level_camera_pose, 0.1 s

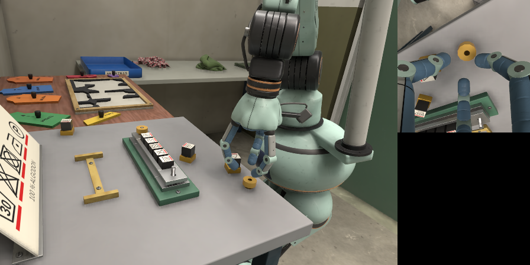R 123 272 488, -2 100 0, -50 -1 -87, 36, tips 0 -28 147, 22 12 146, -22 13 146. Base. Camera 323, 3 39 92, 100 -8 0
R531568372498600500450499413036t500500500i500500500m500500500 B500500500

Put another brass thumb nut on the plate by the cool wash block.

R533569371500600500453500412039i502501501m498501501
